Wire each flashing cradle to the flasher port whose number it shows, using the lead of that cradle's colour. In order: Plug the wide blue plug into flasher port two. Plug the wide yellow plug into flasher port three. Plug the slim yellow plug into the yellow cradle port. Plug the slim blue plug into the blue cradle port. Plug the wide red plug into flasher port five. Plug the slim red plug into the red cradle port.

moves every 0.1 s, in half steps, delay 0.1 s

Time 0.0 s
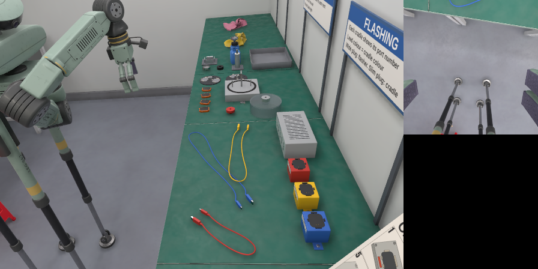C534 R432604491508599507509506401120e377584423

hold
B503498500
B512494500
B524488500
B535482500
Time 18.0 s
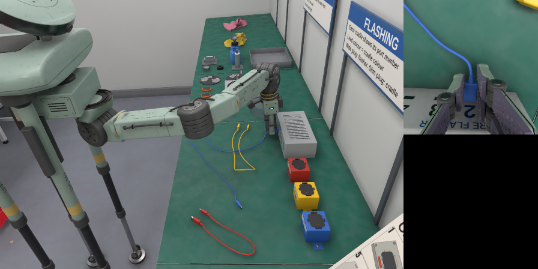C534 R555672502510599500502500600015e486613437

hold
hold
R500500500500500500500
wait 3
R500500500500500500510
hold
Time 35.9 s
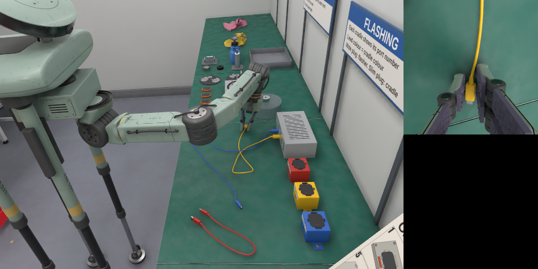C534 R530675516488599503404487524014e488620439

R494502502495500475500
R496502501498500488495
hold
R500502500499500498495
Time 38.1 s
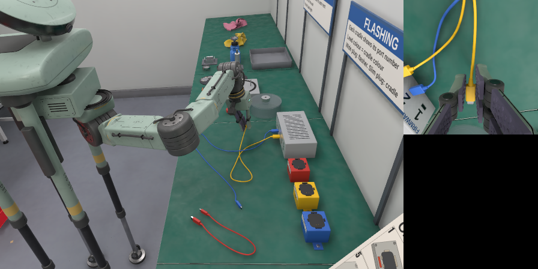C534 R530663496530595508417522552011e471610410

R506488386514550470500e414498413
R507496384510550478500
R507498384508548488500
R509500386509544495500e439508455
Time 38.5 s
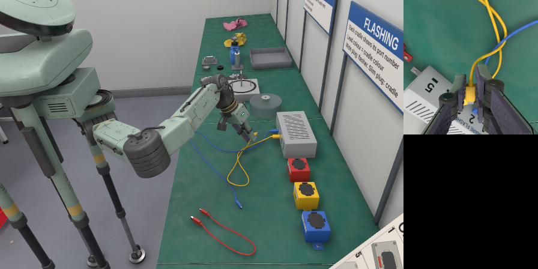C534 R531661471548588501446528579011e454611394

R511502386508542501500e444506461
R513502385508540506500e454508470
R513502385509538514500e462508477
R513504382511538519500e476506486
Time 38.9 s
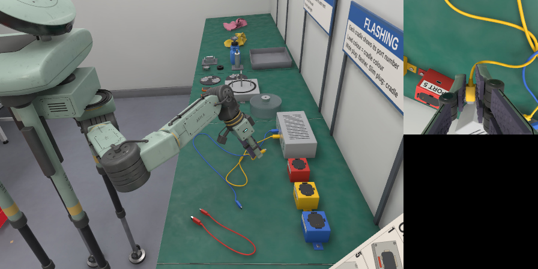C534 R534661447543590494471521593011e443613387

R515506383513538525500e489506493
R517512389516536531500e503506500
R519518395517534533500
R522524417515528527500
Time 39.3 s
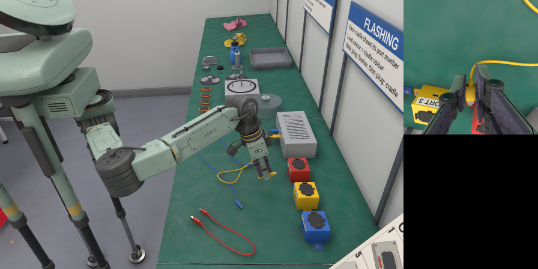C534 R537664423522598496494505600011e443615386

R527528438510522521500
R528530461505514512500
R524528482501506504500
R519520495
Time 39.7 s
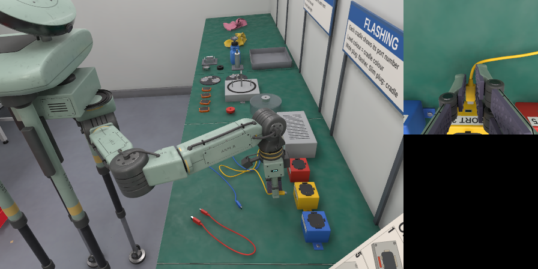C534 R542670413511599500505500600011e449619389

R514512498
hold
hold
hold
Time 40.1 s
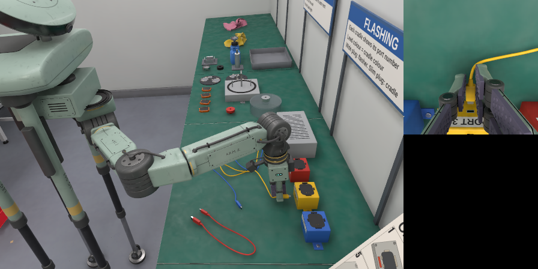C534 R544671413511599500505500600011e451620390

R500500500
R506500500
R510500499
R510500499
R510500499e504492505
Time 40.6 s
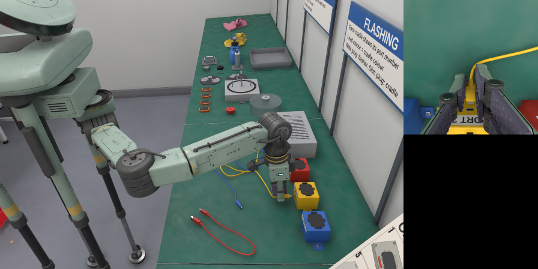C534 R546671413511599500505500600011e452620391

R511500501
R510500499
R510500499
R509500498
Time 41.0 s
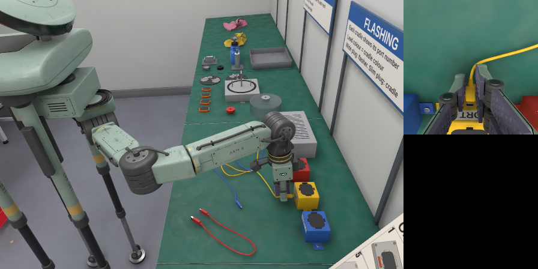C534 R548671413511599500505500600011e454619392

R510500499
R513500500
R514500498
R516502500
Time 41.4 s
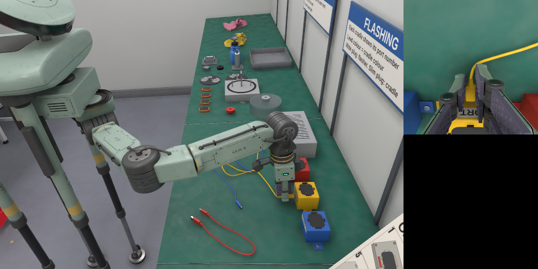C534 R549671413510600500505500600011e455619393

R518502500499502496500
R520502499
R517502499
R517502499
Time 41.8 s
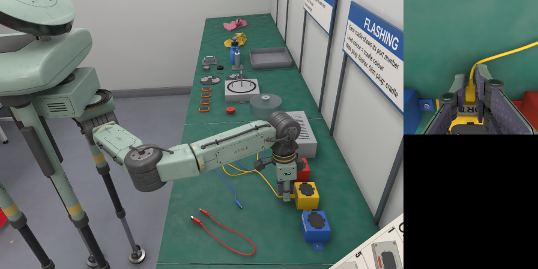C534 R550671413509600499505500600011e456620394

hold
hold
R510502499
R503502500
R500500500
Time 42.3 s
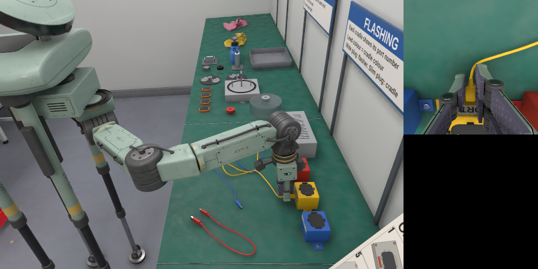C534 R549671413510599499505500600011e455620393

R496500501
hold
hold
R500500500500500500500
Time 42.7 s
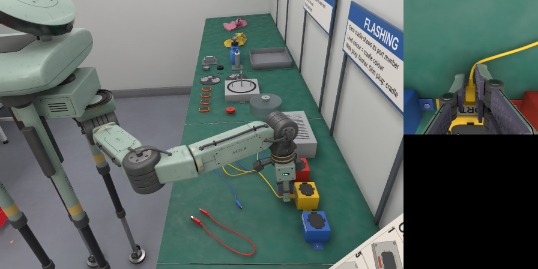C534 R549672413512599499506500600011e455620392

hold
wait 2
R497498500500500500510
hold
R500500500
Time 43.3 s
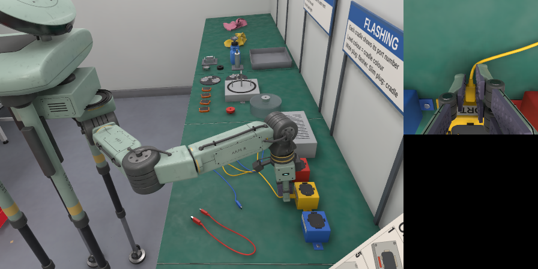C534 R549671413512599499506500600017e454620392

hold
R500500500
R497494500
R494486500501500502500
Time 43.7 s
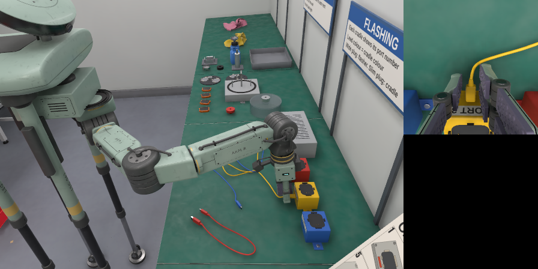C534 R549671413512599499506500600021e454620392

R490478501
R484470500
R483472501499504498500
R480480501498512494500
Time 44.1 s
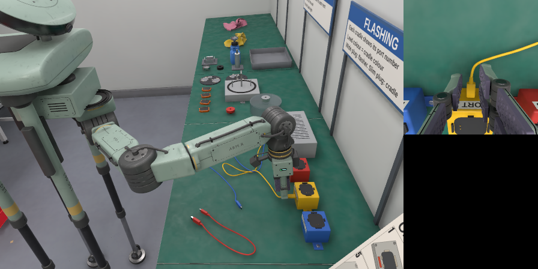C534 R546666413512599499507500600021e452617391

R469484503498524488500
R456480503500536484540e439484468
R443476503501546483540e431480467
R433474507503554485540e429478471
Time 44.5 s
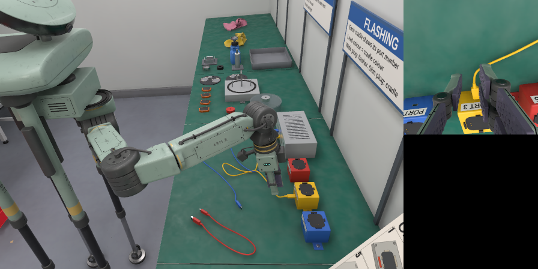C534 R538661414522597494530499595026e441614385

R426474508507560489540e433480476
R426472505510562497540e445478484
R432472502515560508539e462476492
R434472503518560519500e479474500
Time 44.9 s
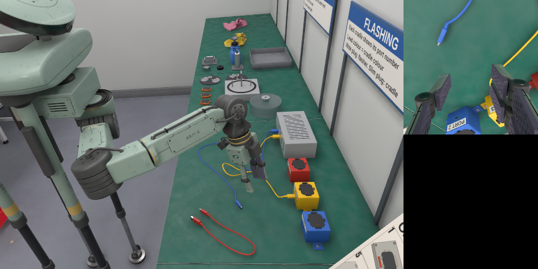C534 R522656415522597490568492573059e429610381

R446474504519554523500e495480504
R456480500518544524500e505484506
R470486499515530521500
R482490500511518517500
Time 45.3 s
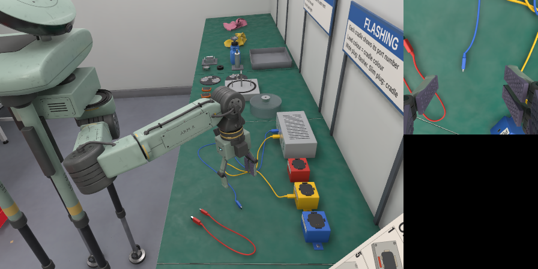C534 R512651415505600498588497547081e428606382

R490494501506510510500
hold
hold
hold
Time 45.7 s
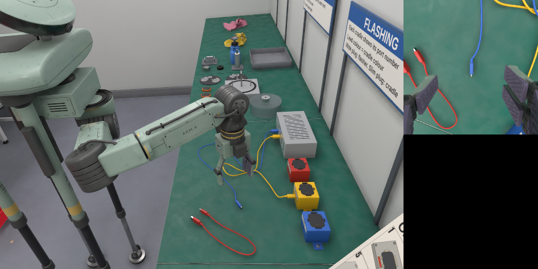C534 R511650415500600501590500543081e428606382

hold
hold
R503502500
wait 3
R499514498504500492460
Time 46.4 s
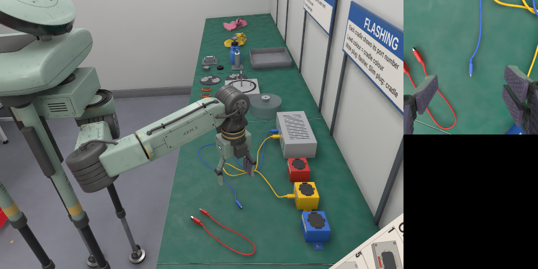C534 R511651415500600501590500543081e429606382

R495530497507500484460
R491548495512502474460
R491556495514502467460e422566472
R491562495516502466460
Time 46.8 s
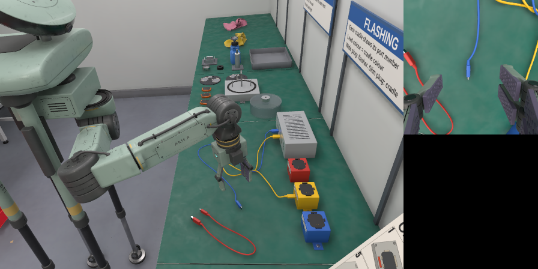C534 R510658415514599507590484541062e417617377

R491560495514502467460
R492552496512502471465
R495538497510502478500
R496526498505500488500
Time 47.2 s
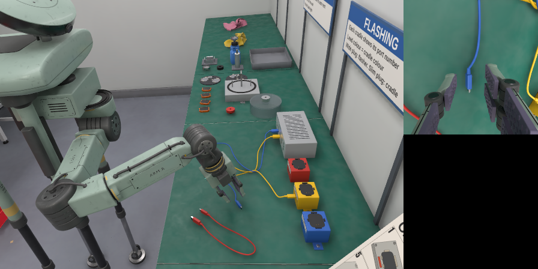C534 R509670414536592516584461538026e402633375

R499518498502500496500
R500512500
R500510500
R500508500e500496500
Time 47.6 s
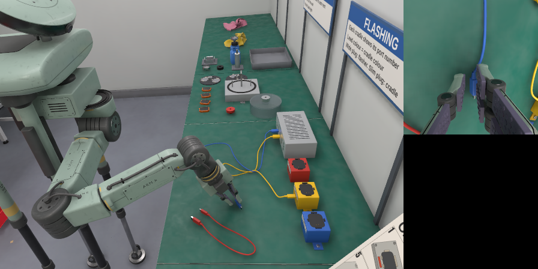C534 R508673414539591517583458537014e400636375

R500508500
R501504502
R504504502
R508504504500498500500
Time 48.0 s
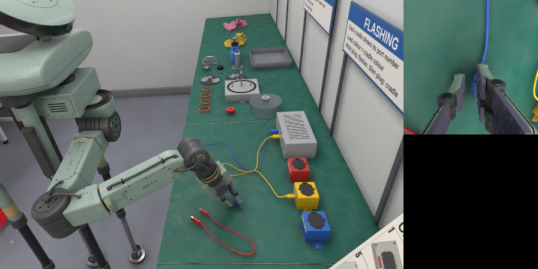C534 R508674414539590517583457537014e400635375

R512504505500494503500
R515506506494492515500
R516508507488492526500
R518506509484494531500
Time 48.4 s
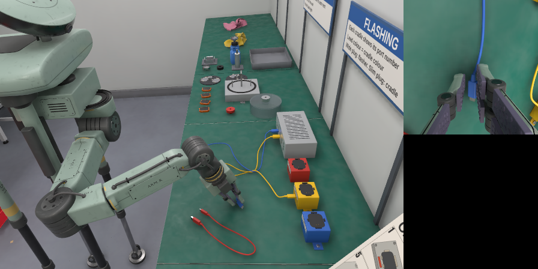C534 R511674415533593516583463541014e409631375

R516504507484496531500
R515500506483498533500e588444521
R512502505481498534500
R507502505486500524500
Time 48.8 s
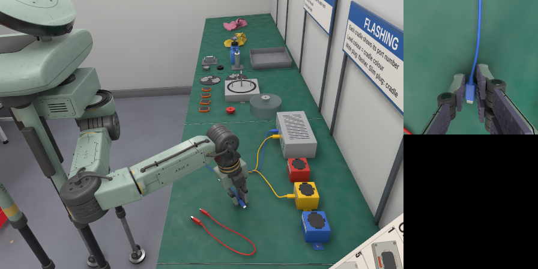C534 R514675416510599505588489546014e427620379

R505502503493500514495
R503500500497500505500
R500502500
hold
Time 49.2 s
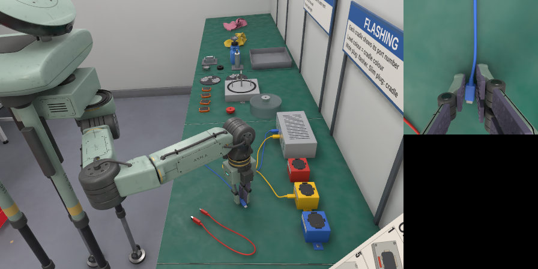C534 R515675416500600500588500547012e432619381

hold
hold
R500502500
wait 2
R500500500500500500494
R500498500500500500494
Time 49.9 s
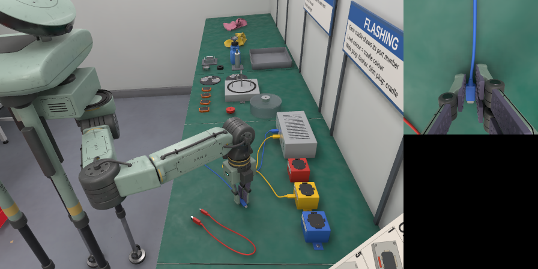C534 R515676416500600500588500547012e432619381

R500492500500500500494
R500484500
R500474500
R502468499
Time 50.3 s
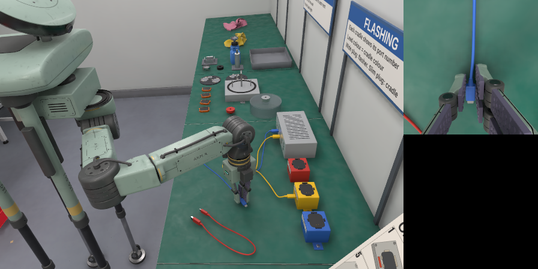C534 R515673416501600500588500547011e432617381

R503470495497494497500
R507474489494488492500
R515472477487476485500e482480497
R521468466482466479500e472478495
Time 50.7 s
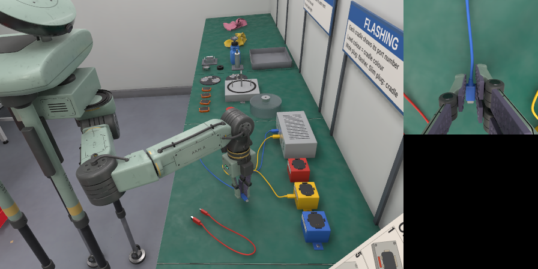C534 R516667415504600497585498552011e430614381

R530468452481454477500e471488493
R538476442482444481500e478506492
R543488433484438493500e495510497
R546498430487438500500e511510501
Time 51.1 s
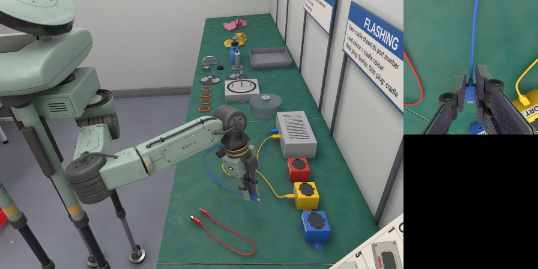C534 R523661404521597489561496579011e426614380

R549508430492436506500e525514505
R548518436496440508500
R546530446501450510500
R546536456502460509500
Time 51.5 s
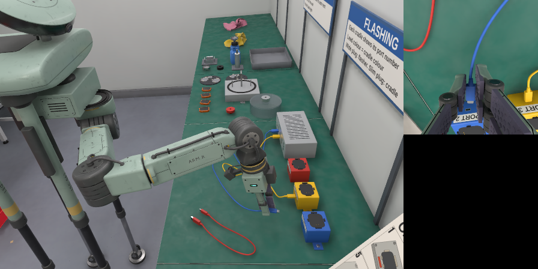C534 R533664390520598495520501598011e434618382

R539536475502476506500
R531532487501488502500
R520522496
R513514500
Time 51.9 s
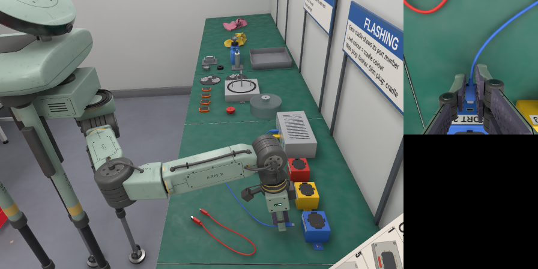C534 R541671385517598499505500600011e441622384

R507506502
R503502500
hold
hold
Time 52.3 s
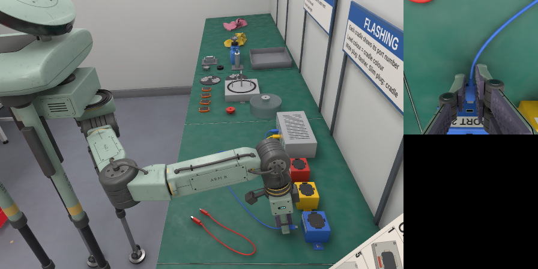C534 R542672385518598499505500600011e442623384

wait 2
R503500500
R507500499
R510500499
R513500500
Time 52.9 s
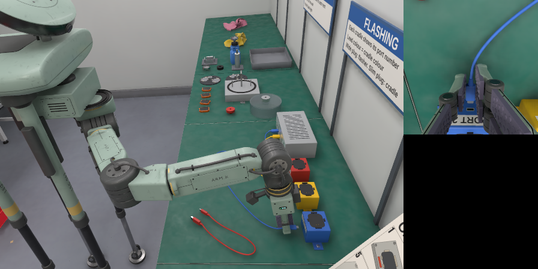C534 R543672385517598499505500600011e443623385

R513500500
R513500500
R510500499
R508500501
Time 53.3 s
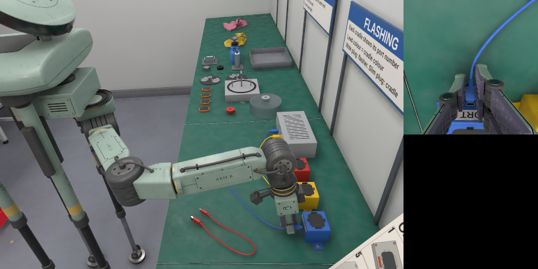C534 R546672385517598499505500600011e446623386

R510500499e509494505
R510500499e509494505
R513500500e511492507
R513500500499500498500e509500505
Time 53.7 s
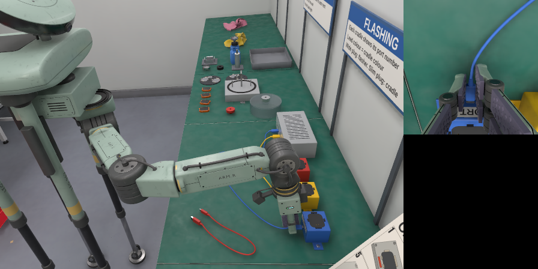C534 R547672384517599499505500600011e447622387

R516500500e511498507
R516500500e511498507
R517500499
R518500500
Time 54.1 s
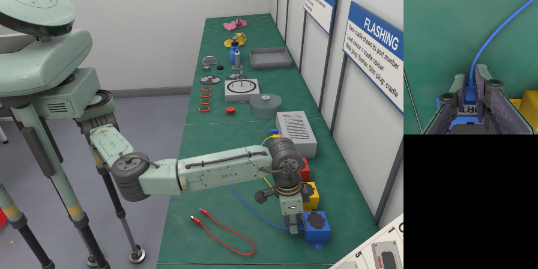C534 R548672384515599499504500600011e449622389

hold
hold
R510502499
R503502500
R498500501
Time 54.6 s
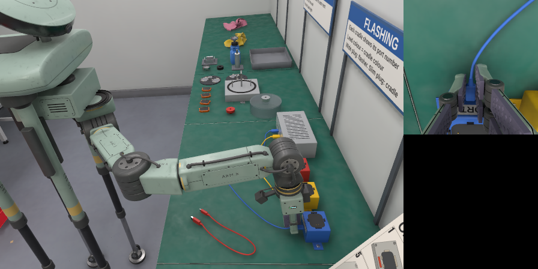C534 R548672384516599499505500600011e448622388

R497500503
R497500503
hold
hold
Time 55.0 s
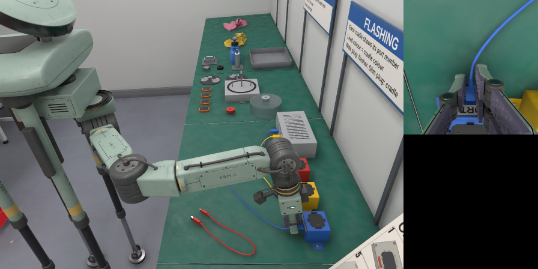C534 R548672384518598499505501600011e447622387

R500500500500500500500
hold
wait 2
R498500501500500500510
hold
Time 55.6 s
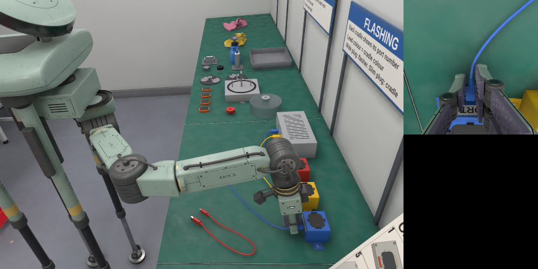C534 R548672384518598499505501600013e447622387

hold
hold
R499496498
R497490500
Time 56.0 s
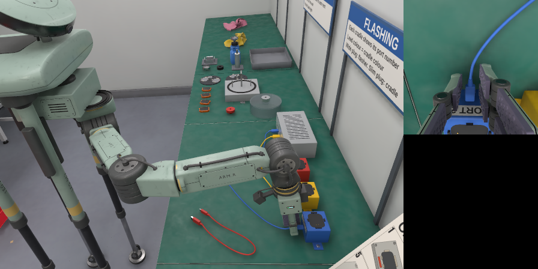C534 R547672384518598499505501600021e447622387

R493482501501498502500
R487474500
R483472501500498500500
R484480503496492498500
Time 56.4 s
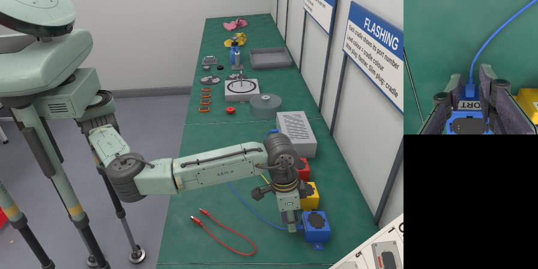C534 R545667385517598499504500600021e445620387

R481486505491484495500
R470486507484472493500
R456484510477462491514e437482475
R448482512471452490500e423480473
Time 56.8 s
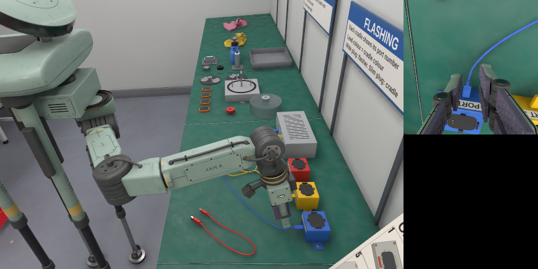C534 R539664386523597491485512598023e436618382

R443486513467448491500e420484476
R442490515465446493500e421486480
R442494515465446495500e425486485
R442496515464442501500e429486489
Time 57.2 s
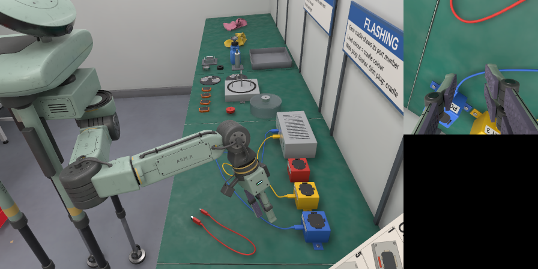C534 R526661389535591478451538579035e418614378

R443498513467442507500e434488493
R442502512469440510500e436490496
R444500511470438514500e439484499
R442500512472438516500e442484502
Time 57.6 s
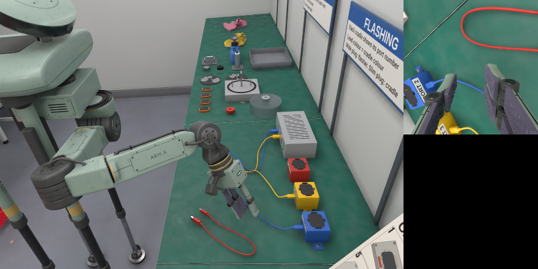C534 R514661392540588473422548539035e405611377

R442500512473438520500e446484504
R442500512475438523500e450484506
R444498511479442525500e457484508
R445498509486444527500e462486508
